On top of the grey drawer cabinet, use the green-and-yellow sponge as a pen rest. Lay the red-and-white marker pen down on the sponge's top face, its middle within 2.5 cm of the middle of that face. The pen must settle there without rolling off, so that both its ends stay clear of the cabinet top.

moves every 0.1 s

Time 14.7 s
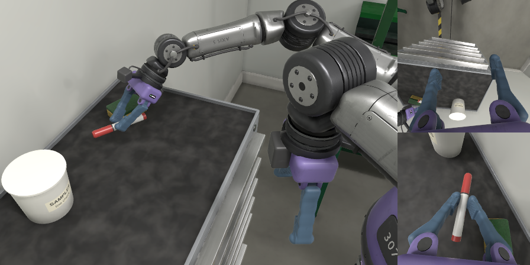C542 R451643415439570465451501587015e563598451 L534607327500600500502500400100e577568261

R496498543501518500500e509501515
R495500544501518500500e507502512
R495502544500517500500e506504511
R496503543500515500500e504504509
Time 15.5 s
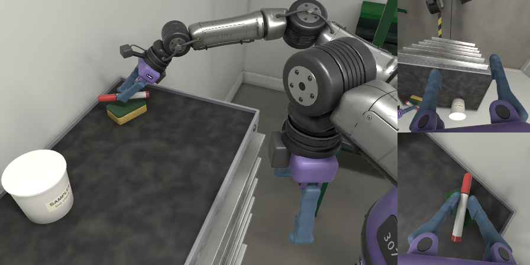C542 R449645445430571490486500599015e567601459 L534607327500600500502500400100e577568261

R500501505501501500500
hold
hold
hold
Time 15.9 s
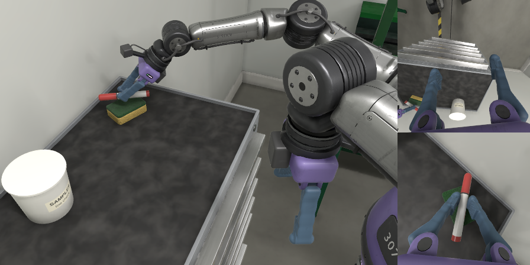C542 R449645446430571491486500599015e567601460 L534607327500600500502500400100e577568261

R500505499
R499509499
R499511500e499510503
R500509500
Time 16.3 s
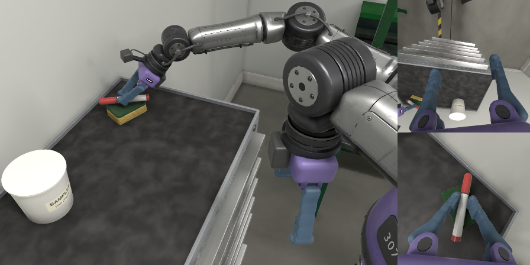C542 R448649446430571491486500599015e566603460 L534607327500600500502500400100e577568261

R501507501499500500500
R500504500
hold
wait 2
R500500500500500500530
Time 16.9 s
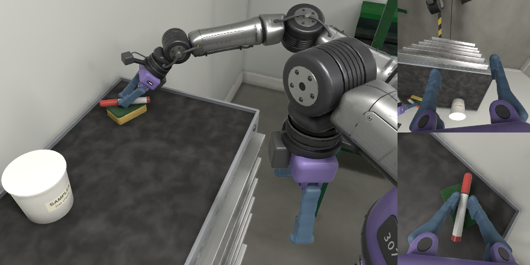C542 R448650446430571490486500599015e566605461 L534607327500600500502500400100e577568261

hold
hold
hold
hold
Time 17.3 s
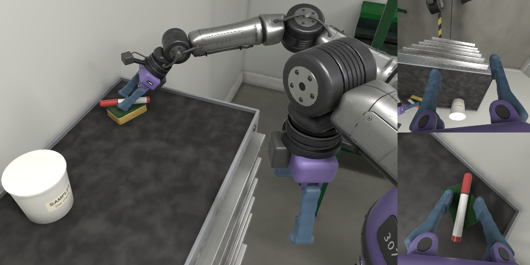C542 R448650446430571490486500599045e566605461 L534607327500600500502500400100e577568261

hold
R500499500
R500495500
R502488500500500500540
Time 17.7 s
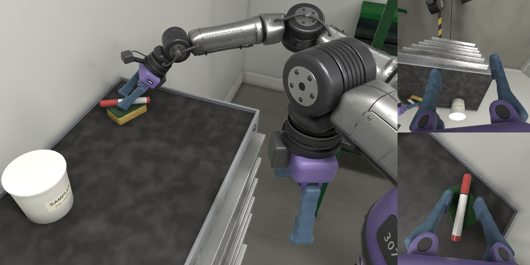C542 R448649446430571490486500599045e567604461 L534607327500600500502500400100e577568261

R504481500500500500540
R507474501500500500540
R512468502500500500540
R516467503500500500515
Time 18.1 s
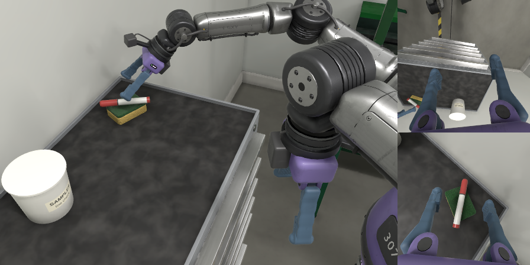C542 R453636447430570490486500599093e570599463 L534607327500600500502500400100e577568261

R517472503
R513480502
R508488501
R505494500
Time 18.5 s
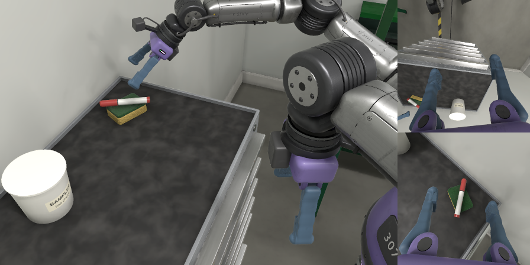C542 R458628447430571490486500599100e575595466 L534607327500600500502500400100e577568261

hold
hold
hold
hold
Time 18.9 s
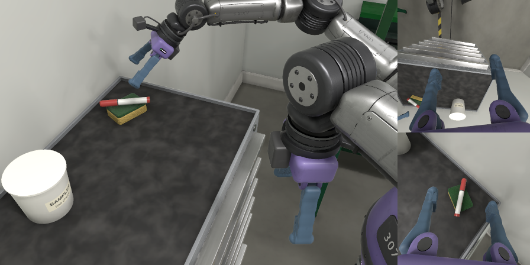C542 R458628447430571490486500599100e576595466 L534607327500600500502500400100e577568261

R500500500
hold
hold
hold
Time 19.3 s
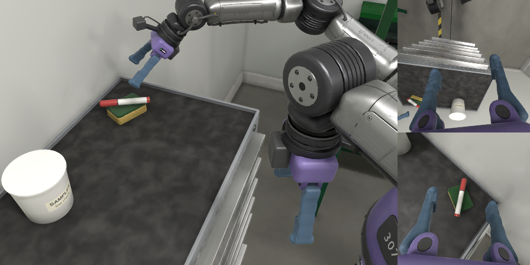C542 R458628447430571490486500599100e576595466 L534607327500600500502500400100e577568261

done
